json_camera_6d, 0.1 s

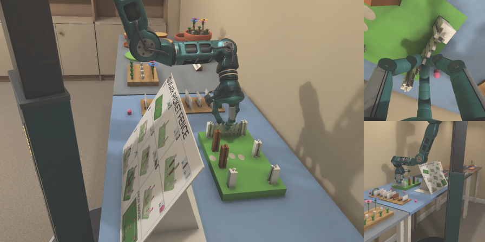R 152 11 954, 1 88 48, -16 -47 87, 1, tips 0 -12 151, 6 4 151, -7 4 150. Base. Camera 559, 5 -86 -51
{"arm": {"position": [0.152, 0.011, 0.954], "rotation": [-0.987, 0.086, -0.135, -0.160, -0.472, 0.867], "gripper": 0.001, "thumb": [0.000, -0.012, 0.151], "index": [0.006, 0.004, 0.151], "middle": [-0.007, 0.004, 0.150]}, "base": [0.000, 0.000, 0.000]}

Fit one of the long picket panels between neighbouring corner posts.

{"arm": {"position": [0.152, 0.012, 0.955], "rotation": [-0.987, 0.085, -0.136, -0.160, -0.473, 0.867], "gripper": 0.000, "thumb": [0.000, -0.003, 0.147], "index": [0.000, -0.003, 0.147], "middle": [-0.003, -0.001, 0.147]}, "base": [0.000, 0.000, 0.000]}
